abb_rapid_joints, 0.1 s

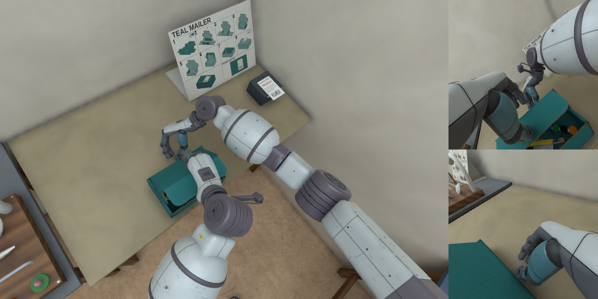R joints 60 25 -42 48 82 -70 -8, 805 -187 53, -45 42 -79, 87 42 -27, 15, tips 21 40 153, 30 76 154, 6 76 154. L joints 50 8 -57 107 -1 -87 46, 651 -172 222, 24 0 -97, -94 23 -24, 52, tips 21 -22 153, 30 -94 155, 6 -95 154. Torso joints 552. Base. Camera 487 8 950, 22 -37 -90, -62 -76 16
T_ROB_R: MoveAbsJ [60.4,25.2,-42.2,48.1,82.2,-69.8,-8.4], vmax, fine, tool0;
T_ROB_R: g_MoveTo 14.9;
T_ROB_R: Set_thumb [21.3,40.3,153.0];
T_ROB_R: Set_index [29.8,75.5,154.3];
T_ROB_R: Set_middle [6.1,75.6,154.1];
T_ROB_L: MoveAbsJ [49.9,7.8,-56.7,106.8,-0.6,-87.3,45.9], vmax, fine, tool0;
T_ROB_L: g_MoveTo 51.5;
T_ROB_L: Set_thumb [21.3,-22.5,152.9];
T_ROB_L: Set_index [29.8,-94.2,154.7];
T_ROB_L: Set_middle [6.1,-94.5,154.1];
Set_torso [552.3];
Set_base [0.0,0.0,0.0];

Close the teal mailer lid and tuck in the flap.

T_ROB_R: MoveAbsJ [60.4,25.2,-42.2,48.1,82.2,-69.9,-8.5], vmax, fine, tool0;
T_ROB_R: g_MoveTo 15.1;
T_ROB_L: MoveAbsJ [48.2,8.1,-57.2,107.0,-1.1,-86.9,46.4], vmax, fine, tool0;
T_ROB_L: g_MoveTo 52.4;
T_ROB_L: Set_thumb [21.3,-21.4,153.9];
T_ROB_L: Set_index [29.8,-94.0,154.0];
T_ROB_L: Set_middle [6.1,-94.9,154.0];
Set_base [0.1,-0.1,0.0];
